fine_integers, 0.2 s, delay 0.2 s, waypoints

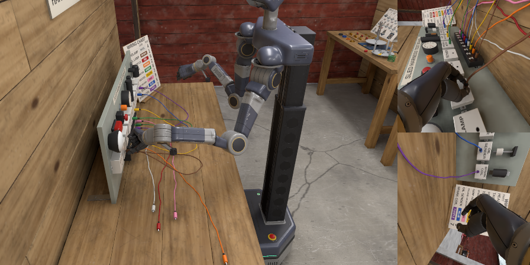R 421 -487 972, 32 -69 -64, 90 43 0, 13, tips 15 27 125, 15 66 125, 6 44 74, -10 41 66, -21 40 59. L 647 296 972, 76 0 -65, -1 100 -1, 0, tips 16 -36 124, 17 -58 125, 6 -44 66, -10 -40 59, -21 -40 53. Base. Camera 425 1415 1733, -5 -85 -52, -100 6 0
42068,-48727,97245,12523,19758,-5889,1253,1496,2731,12453,1516,6610,12507,646,4357,7388,-989,4054,6601,-2109,3954,5912,64745,29619,97225,-101,22795,-45,0,1610,-3634,12350,1676,-5815,12546,631,-4366,6624,-1014,-4025,5874,-2119,-3990,5273,0,0,0

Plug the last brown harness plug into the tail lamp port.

42249,-48761,97139,12490,19775,-5837,1240,1507,2734,12373,1486,6548,12500,639,4352,7361,-993,4054,6580,-2158,3950,5846,65980,30019,97500,-184,22729,109,0,2013,-6746,10845,2269,-2468,10701,634,-4471,6291,-1023,-4088,5757,-2112,-4085,5160,15,63,-4
